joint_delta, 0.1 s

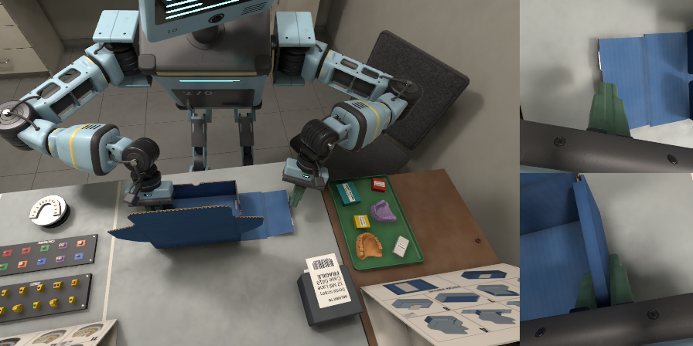R joints 119 43 -94 123 56 -81 81, 522 -151 843, 49 3 -87, 5 -100 0, 9. L joints 114 64 -79 128 75 -74 52, 487 233 883, 38 -21 -90, -25 -96 13, 0. Torso joints 330. Base. Camera 848 93 1607, -54 6 -84, 5 100 4

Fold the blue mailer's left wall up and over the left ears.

R493503496498488509502495 L451501456519325534716501 B500500500
